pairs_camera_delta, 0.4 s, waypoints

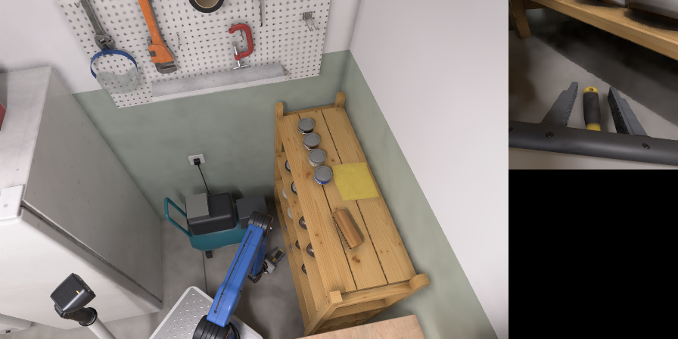R 173 560 2276, 66 -34 67, 71 57 -41, 56. Camera 2264, -5 -53 -85

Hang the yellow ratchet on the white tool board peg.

position x=+0 y=+7 z=+13 rotation rx=-0.1 ry=-0.1 rz=+0.0
